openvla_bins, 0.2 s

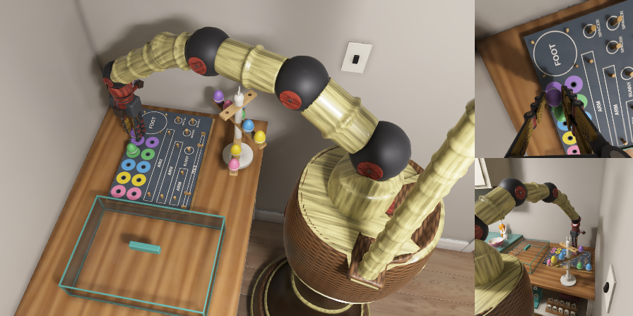R -362 -94 1463, -1 56 83, 91 35 -23, 34. Base. Camera 1236, 1 -56 -83

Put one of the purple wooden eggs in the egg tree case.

128 130 130 128 129 128 46 128 128 128
